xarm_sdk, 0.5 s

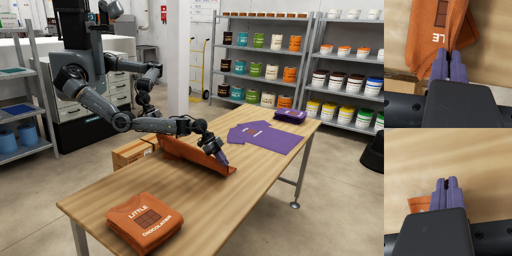R 809 -398 99, 60 -27 -76, -55 -82 -14, 4. L 468 -135 125, 51 -26 -82, -56 -83 -9, 7. Base. Camera 691 -1452 730, -4 92 -40, 100 5 2
right.set_servo_cartesian([808.6, -397.9, 99.2, -169.2, -39.7, -41.0])
right.set_gripper_position(36)
left.set_servo_cartesian([468.1, -135.2, 124.6, -173.6, -34.5, -37.6])
left.set_gripper_position(60)
base.move(0.0, 0.0, 0.0)

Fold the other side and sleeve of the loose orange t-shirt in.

right.set_servo_cartesian([796.6, -418.9, 70.8, -164.5, -38.2, -44.0])
right.set_gripper_position(7)
left.set_servo_cartesian([445.8, -168.0, 79.1, -171.6, -32.0, -38.8])
left.set_gripper_position(69)
base.move(0.0, 0.2, 0.0)
